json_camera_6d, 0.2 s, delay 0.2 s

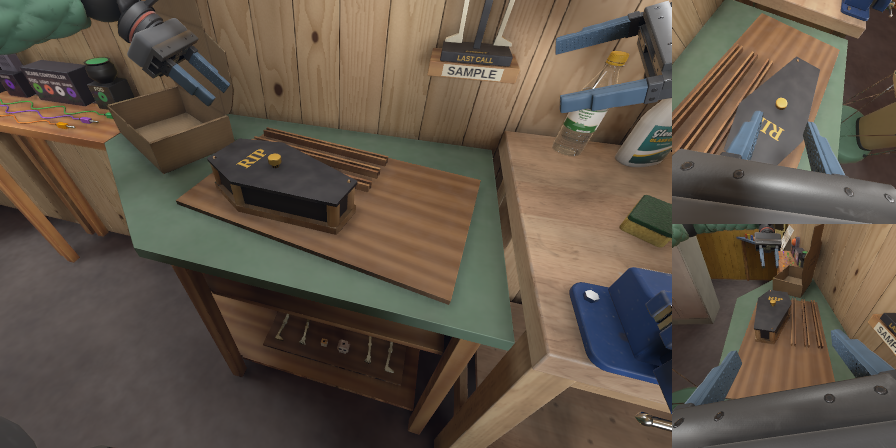R 294 -193 401, -84 2 54, 28 -84 47, 110. L -216 -238 566, 71 59 38, -18 68 -71, 50. Camera 398, 0 -72 -69
{"right": {"position": [0.294, -0.193, 0.401], "rotation": [-0.460, -0.548, -0.699, 0.280, -0.837, 0.471], "gripper": 0.110}, "left": {"position": [-0.216, -0.238, 0.566], "rotation": [0.680, -0.433, -0.591, -0.184, 0.680, -0.710], "gripper": 0.050}}

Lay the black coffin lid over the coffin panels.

{"done": true}
